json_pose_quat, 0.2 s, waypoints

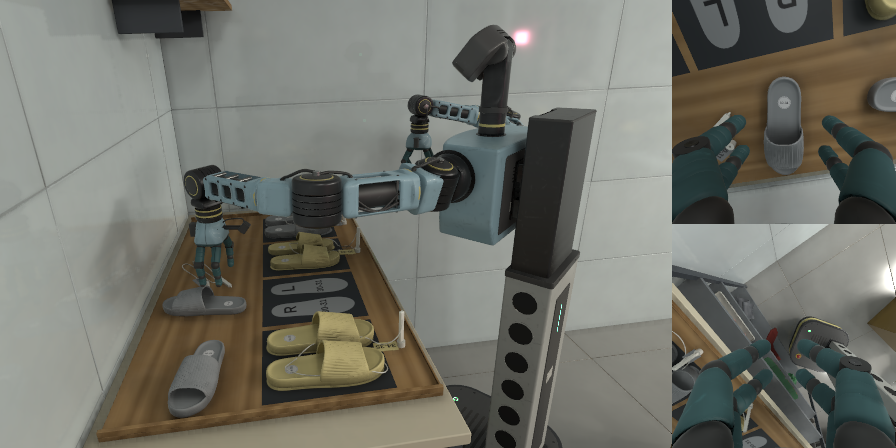R 398 -243 200, 0 0 -100, -94 -34 0, 27, tips 18 -21 131, 19 22 131, -19 21 131, -19 -21 131. L 469 537 115, 0 0 -100, -61 79 0, 79, tips 19 47 131, 19 -48 131, -19 -47 131, -19 48 131. Base. Camera -381 1054 599, 62 -69 -37, -75 -66 -3
{"right": {"position": [0.398, -0.243, 0.200], "rotation": [0.000, -0.817, 0.576, 0.001], "gripper": 0.027, "thumb": [0.018, -0.021, 0.131], "index": [0.019, 0.022, 0.131], "middle": [-0.019, 0.021, 0.131], "ring": [-0.019, -0.021, 0.131]}, "left": {"position": [0.469, 0.537, 0.115], "rotation": [0.002, -0.321, 0.947, -0.002], "gripper": 0.079, "thumb": [0.019, 0.047, 0.131], "index": [0.019, -0.048, 0.131], "middle": [-0.019, -0.047, 0.131], "ring": [-0.019, 0.048, 0.131]}, "base": [0.000, 0.000, 0.000]}

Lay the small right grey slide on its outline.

{"right": {"position": [0.398, -0.244, 0.200], "gripper": 0.026, "thumb": [0.018, -0.022, 0.131], "middle": [-0.019, 0.022, 0.131]}, "left": {"position": [0.470, 0.538, 0.075], "rotation": [0.001, -0.326, 0.946, -0.002], "thumb": [0.019, 0.048, 0.131], "index": [0.019, -0.047, 0.131], "middle": [-0.019, -0.048, 0.131]}}
